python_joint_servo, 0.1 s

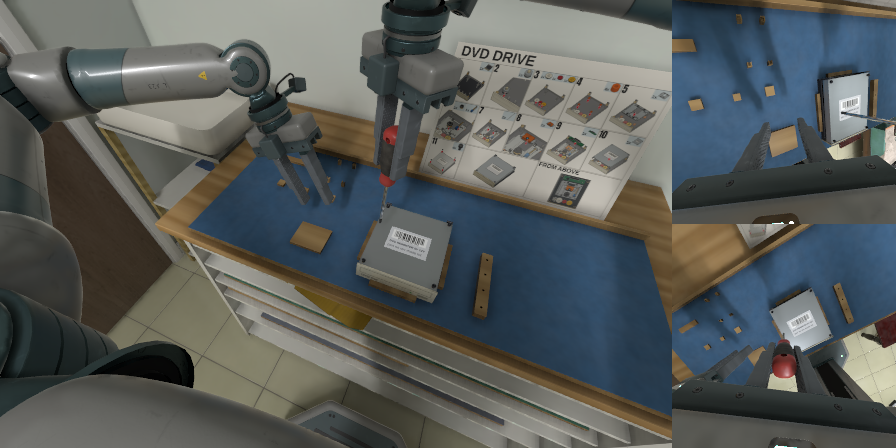R joints 109 4 -86 95 -70 94 -50, 496 97 217, -1 -1 -100, -61 -79 1, 33. L joints 93 63 -91 120 -75 71 54, 506 238 79, -1 -40 -92, -2 -92 40, 50. Torso joints 589. Camera 126 32 509, 59 25 -77, 39 -92 0
right.servo_j([1.898, 0.075, -1.494, 1.659, -1.226, 1.645, -0.880])
right.gripper.move(0.033)
left.servo_j([1.624, 1.096, -1.596, 2.096, -1.303, 1.238, 0.937])
left.gripper.move(0.050)
torso.move(0.589)

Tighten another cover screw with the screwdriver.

right.servo_j([1.861, 0.065, -1.423, 1.722, -1.251, 1.698, -1.332])
right.gripper.move(0.023)
